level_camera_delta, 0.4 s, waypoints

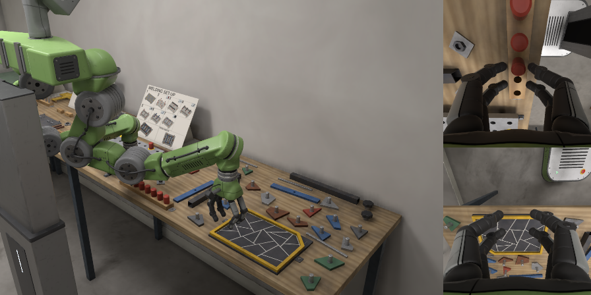R 18 717 1038, 0 100 0, -76 0 65, 44, tips 18 -30 146, 18 30 147, -18 30 147, -18 -30 147. L -379 824 1493, 0 100 0, -67 0 -74, 34, tips 18 25 147, 18 -25 147, -18 -25 146, -18 25 146. Base. Camera 873, 0 41 91, 100 0 0

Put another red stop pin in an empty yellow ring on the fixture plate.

R500500500500500500501t500501500i500500500m500500500r500500500 L499501500500500500492t500494499i500506499m500505500r500495500 B500500500
